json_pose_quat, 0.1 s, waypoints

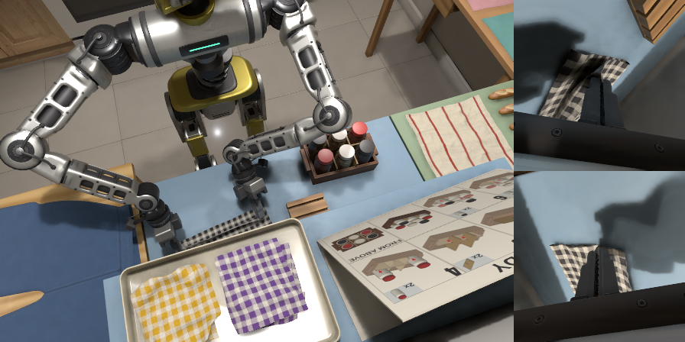R 466 -235 851, 54 7 -84, -84 -10 -54, 2. L 438 27 859, 75 10 -65, 56 42 71, 2. Base. Camera 713 -22 1849, -38 7 -92, 28 96 -4
{"right": {"position": [0.466, -0.235, 0.851], "rotation": [0.213, -0.720, 0.635, -0.184], "gripper": 0.002}, "left": {"position": [0.438, 0.027, 0.859], "rotation": [0.327, 0.473, 0.775, 0.262], "gripper": 0.002}, "base": [0.000, 0.000, 0.000]}

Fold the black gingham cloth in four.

{"right": {"position": [0.466, -0.236, 0.851], "rotation": [0.214, -0.720, 0.634, -0.186], "gripper": 0.020}, "left": {"rotation": [0.325, 0.472, 0.778, 0.258], "gripper": 0.020}}
